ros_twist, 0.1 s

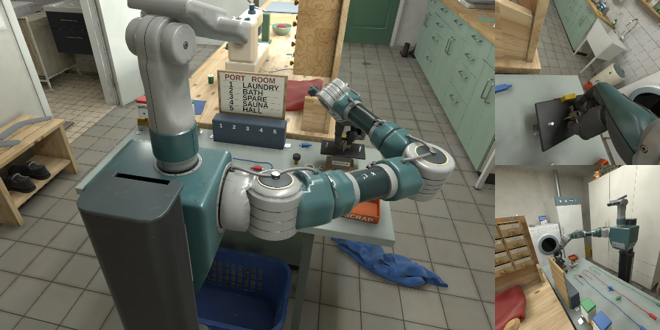R 595 -322 983, 0 1 -100, 72 -70 -1, 18, tips 15 24 124, 15 69 126, 6 44 74, -10 40 66, -22 39 60. Base. Camera -380 -223 1558, 80 18 -58, 22 -97 0

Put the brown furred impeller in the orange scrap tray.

twist: {linear: {x: 0.000, y: 0.000, z: 0.000}, angular: {x: 0.00, y: 0.00, z: 0.00}}
gripper: {position: 0.018}
thumb: {thumb_x: 0.000, thumb_y: 0.000, thumb_z: 0.000}
index: {index_x: 0.000, index_y: 0.000, index_z: 0.000}
middle: {middle_x: 0.000, middle_y: 0.000, middle_z: 0.000}
ring: {ring_x: 0.000, ring_y: 0.000, ring_z: 0.000}
little: {little_x: 0.000, little_y: 0.000, little_z: 0.000}
cmd_vel: {linear: {x: 0.000, y: 0.000}, angular: {z: 0.00}}
